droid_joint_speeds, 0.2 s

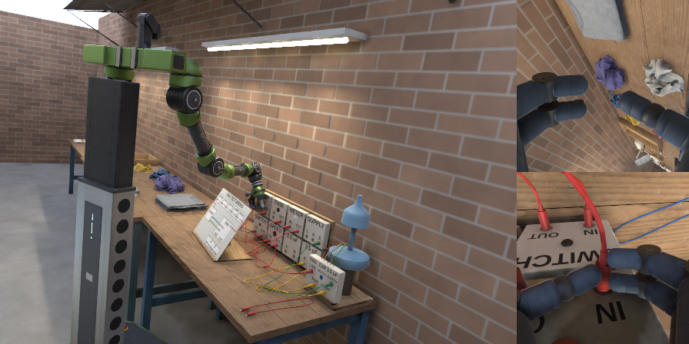R joints 5 28 61 -32 -90 -72, 655 -309 180, 20 10 -97, 32 93 16, 4, tips 0 -10 126, 12 12 130, -12 11 130. L joints 59 -4 139 0 -104 -90, 362 506 417, 75 -1 -66, -47 69 -55, 24, tips 0 21 130, 12 -20 131, -12 -20 130. Torso joints 822. Base. Camera -1180 -1411 808, 84 51 -19, 54 -83 13

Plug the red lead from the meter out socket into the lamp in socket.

[0.00, -0.05, 0.08, 0.00, -0.02, -0.01, 0.79, 0.000, -0.038, 0.009, 0.000, 0.030, 0.001, 0.000, 0.029, 0.000, 0.03, -0.01, 0.01, 0.02, 0.00, -0.02, 0.81, 0.000, 0.000, 0.000, 0.000, 0.000, 0.000, 0.000, 0.000, 0.000, 0.000, 0.002, -0.001, 0.00]
